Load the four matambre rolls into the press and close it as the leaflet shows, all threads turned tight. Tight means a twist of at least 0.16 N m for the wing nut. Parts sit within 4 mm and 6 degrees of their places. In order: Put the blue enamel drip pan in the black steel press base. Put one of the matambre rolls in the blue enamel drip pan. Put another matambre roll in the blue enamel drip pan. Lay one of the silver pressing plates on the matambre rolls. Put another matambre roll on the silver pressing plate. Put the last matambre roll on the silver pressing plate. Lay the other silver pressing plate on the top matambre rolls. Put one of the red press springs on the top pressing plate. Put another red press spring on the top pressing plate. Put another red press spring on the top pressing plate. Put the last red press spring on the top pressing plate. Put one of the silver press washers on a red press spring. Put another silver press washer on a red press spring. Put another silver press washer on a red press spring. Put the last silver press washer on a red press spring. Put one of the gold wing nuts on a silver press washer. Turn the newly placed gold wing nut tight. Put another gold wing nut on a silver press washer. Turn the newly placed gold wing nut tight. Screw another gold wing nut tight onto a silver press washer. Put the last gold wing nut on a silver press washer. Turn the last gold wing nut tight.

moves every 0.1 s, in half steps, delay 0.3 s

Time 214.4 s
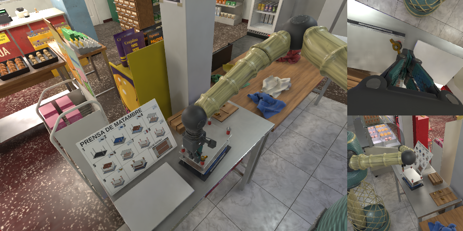C544 R512666370500600500432500427000e613566426

R568500433e529500504
R552498416e504502500
R501500418e454500494
R450500430e410500488
R423500474e416504484
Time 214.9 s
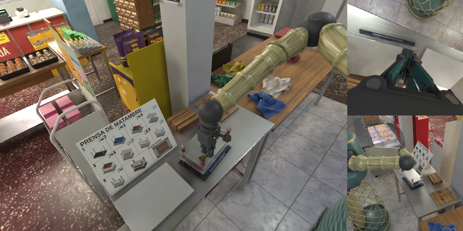C544 R530666367500600500432500427000e625566428

R422502525e456504493
R434502563e483506498
R449500582e502504501
R497502581e545502509
R550500570e586498517
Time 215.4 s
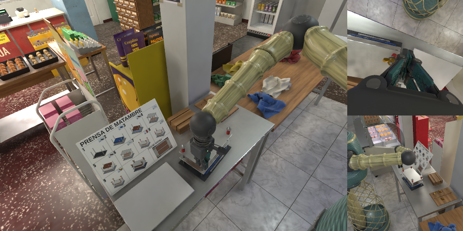C544 R516666361501600500432501427000e609566425

R577498525e580496514
R579498473e555498507
R568500433e528498503
R552500416e503498499
R501498418e452498493
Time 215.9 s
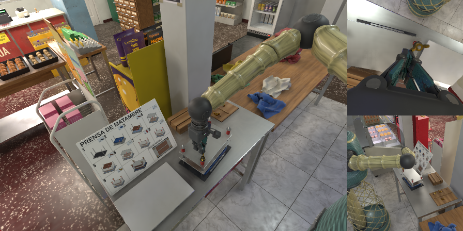C544 R524666375500600500432500427000e625566428

R450500430e408502487
R423502474e419504488
R422502525e452504489
R432500564e482502495
R448500581e502504501
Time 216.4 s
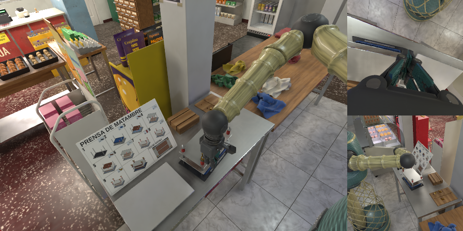C544 R525666356500600500432500427000e612566426

R497498581e542502510
R551500568e580504516
R576498523
R578500470
R567500435
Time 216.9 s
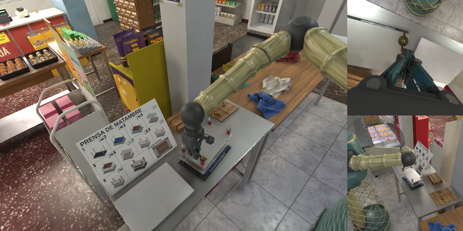C544 R515666374501600499432500427000e618567427

R552500416
R502498416e454502494
R450500430e409508485
R423502474e418506485
R421502527e454504490
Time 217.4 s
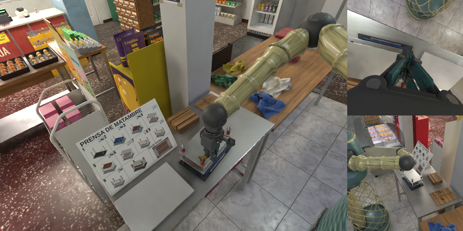C544 R532666363500600500432500427000e622566428

R433498565e484502496
R450500580e501506503
R498500580e544502511
R543502569e578498515
R524500523e535502506
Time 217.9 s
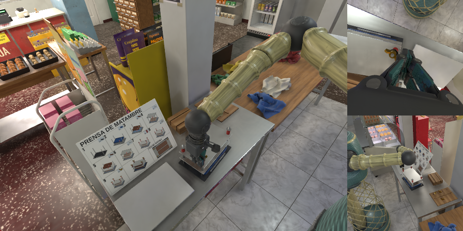C544 R514666366501600500432500427000e610568426

R474496476502500501540
R462500465501500498540
R477500479501500498540
R496498494500500500526
R506498501
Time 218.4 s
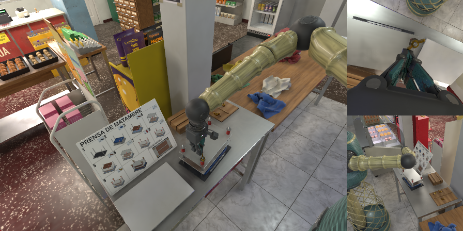C544 R514666373500600500432500427006e612567426

hold
R502502496
R525500472
R556500452
R555500463
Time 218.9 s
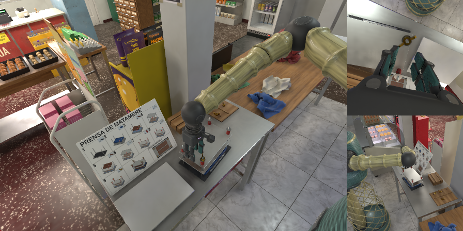C544 R513666372500600500431500427042e612567426

R530500490
R505502503
hold
R500500500500500500500
R503500499500500500460
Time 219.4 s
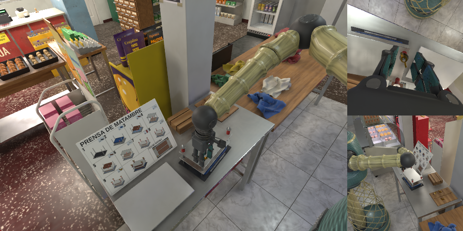C544 R522667366500600500432500427042e617566427

R501500498500500500460
R498500499500500500460
R498500499500500500473
R500500500500502500500
R499498497500520500500e502506501
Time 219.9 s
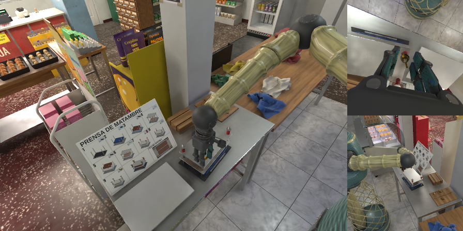C544 R522667366500600500432500427016e617566427

R499498497500540500500
R499498497500534500500
hold
hold
R499498497500502500516
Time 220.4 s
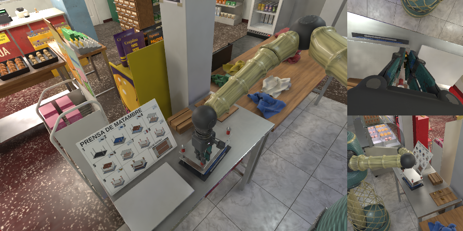C544 R522667367500600500420500440011e618567427

hold
hold
R500500500
R500498500
R500480500
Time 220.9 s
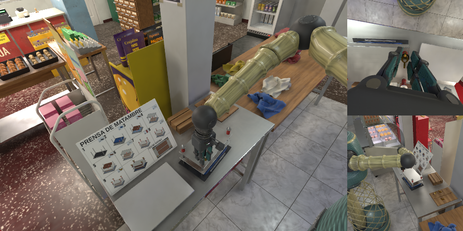C544 R522667366500600500418500442027e617567427

R501460503
R507452522500496500500
R516454544500490500500e549484505
R525466571500488500500e566496507
R533482591500486500500
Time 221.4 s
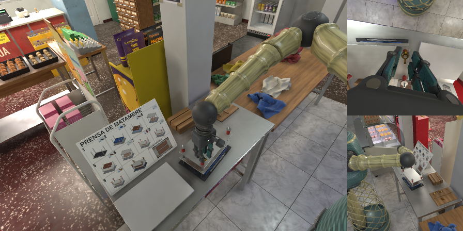C544 R523660368500600500419500442027e621563427

R535494599500482500500
R533498598500480500500
R532500595500482500500
R534502596500480500500
R535506599503480499500e559516499
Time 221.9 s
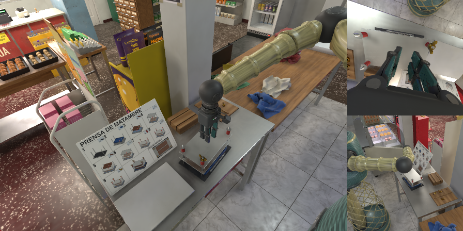C544 R531655392500600499429499430027e641563428

R533508598503480499491
R534510596500478500500
R532510595500478500500
R532512595502480501500
R534514596502480501500
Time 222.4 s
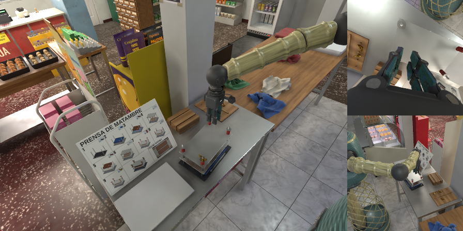C544 R541657420500600499444499417018e656566428

R533518593502478501500
R533524593503478499500e519518498
R532530592503480499500e513526500
R531538590502482501500e506522501
R529546584502482501500e499520502
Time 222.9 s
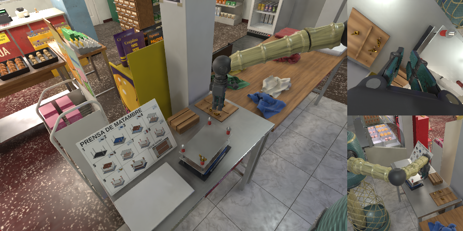C544 R550661447500600499462499408018e664570427

R528558577502482501500e494528504
R521572560502484501500e487532504
R514584543502486501500e481536506
R508576524503490499500e482534504
R501558507503494499500
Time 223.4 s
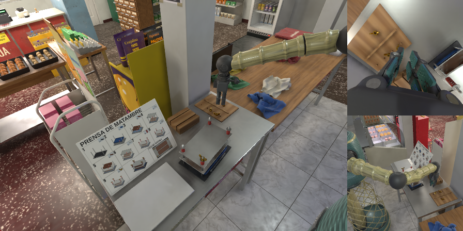C544 R558676469500600499478499402018e663577427

R497534496
hold
R499498497
hold
R498500499
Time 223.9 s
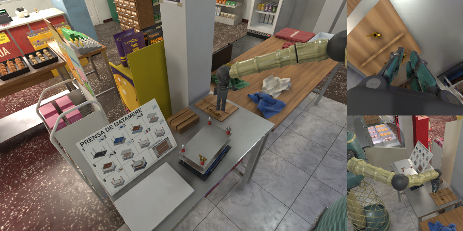C544 R559689472500600500483500401018e660583428

R491510500
R484524501
R479534501
R481538502500498500500
R487536503
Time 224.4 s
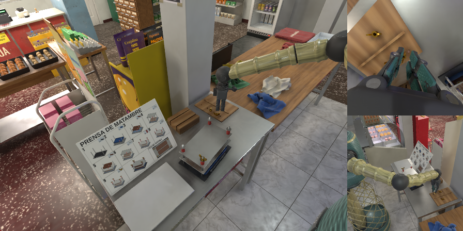C544 R557692473500600500483500401018e658584428

R493528501
R496516498
R499504497
hold
hold
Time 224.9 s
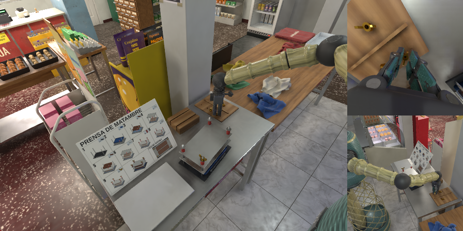C544 R554701473500600500484500401018e652588429

R500500500500500500482
hold
hold
hold
R499498497
hold
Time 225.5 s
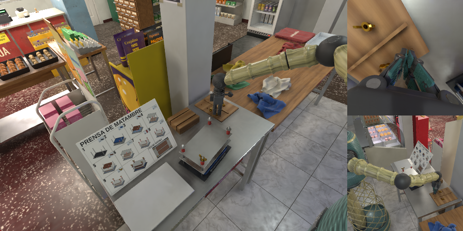C544 R554701473500600500484500401003e652588429

hold
R498476499
R498450499500502500500
R494424490500506500500
R488410480500510500500
R476408463498512499500e513462497
R466418447498516499500e508468497
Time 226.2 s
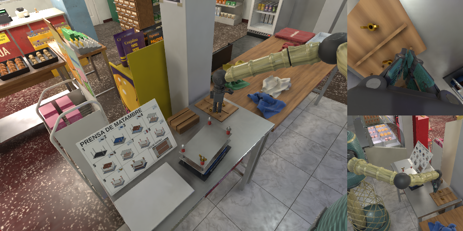C544 R554691473500600500482500402003e655583429

R461430435498518499500e498472499
R456438428498516499500
R452448422498516499500
R447454419500518500500
R446462416500520500500
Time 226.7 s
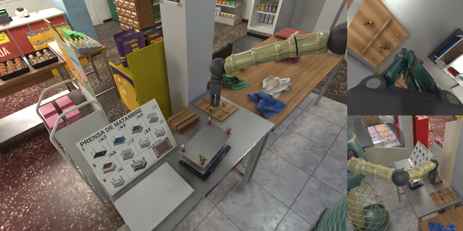C544 R545670458500600500468500405003e656574428

R449466416498520499500
R449470416498518499500e457482501
R445472414500518500500e457488501
R444474411500520500500
R446476412498520499500
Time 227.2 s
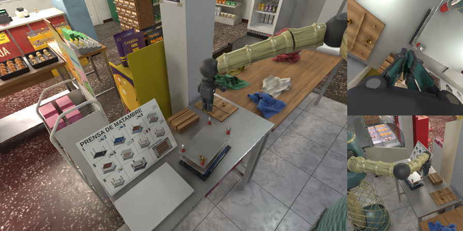C544 R531659435500600500451500413003e647567429

R446478412498518499500
R447482415500518500500
R445482414500518500500
R445484414500516500500e437490492
R444492411500516500500e433494491
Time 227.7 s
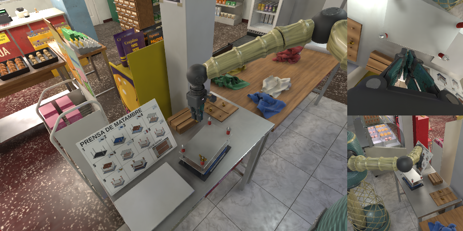C544 R516653411500600500436500423003e631562428

R448502413500514500500e429498489
R457514431499512502500e438504489
R469526451499510502500
R484532474
R496530491
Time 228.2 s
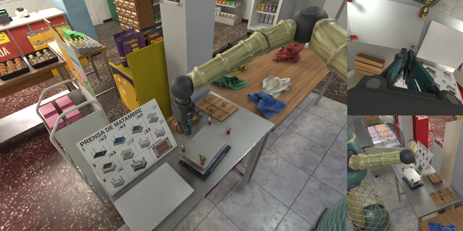C544 R502653388500600501426501433003e612560425

R500518500
hold
hold
hold
R503500499
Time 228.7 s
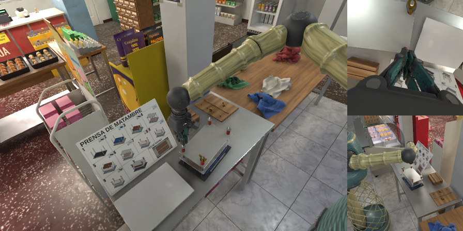C544 R500659385500600500424500435003e608563424

R504504500
R503506499
R501508498
R501508498
R500508500
R500508500
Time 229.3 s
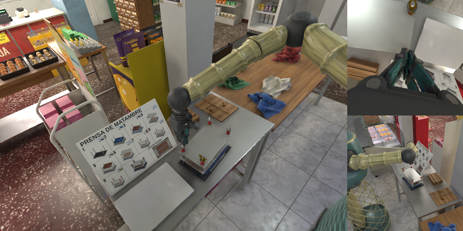C544 R501660385500600500424500435003e608563424

R500510500
R500514500
R500512500
R500506500
hold
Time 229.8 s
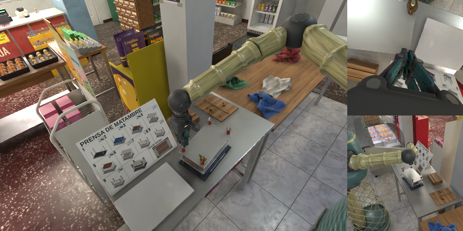C544 R501663385500600500424500435003e607564424

R500500500500500500500
hold
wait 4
R500500500500500500510
R499500502501500498503
hold
